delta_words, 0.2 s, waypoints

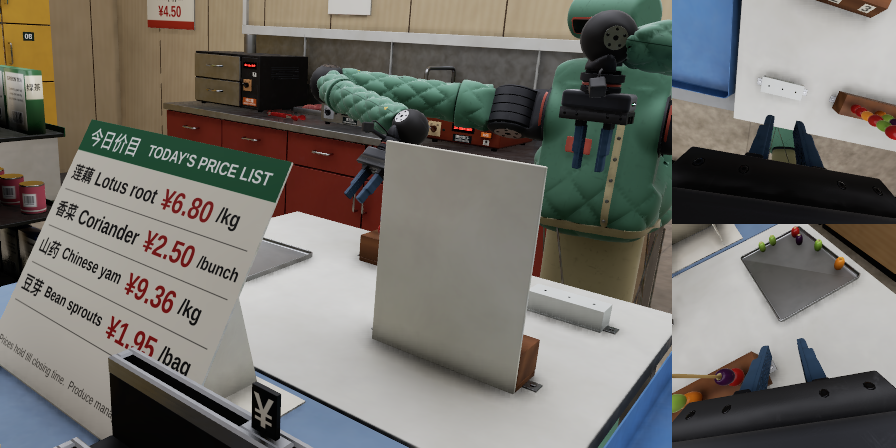R 64 345 1438, -58 71 -39, -56 0 83, 37. L 447 187 1100, 0 100 0, -78 0 63, 28. Base. Camera 476, 1 28 96, 100 -5 0

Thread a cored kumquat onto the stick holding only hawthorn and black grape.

R left 29 down 4 away 3 cw 9 L right 0 B500500500
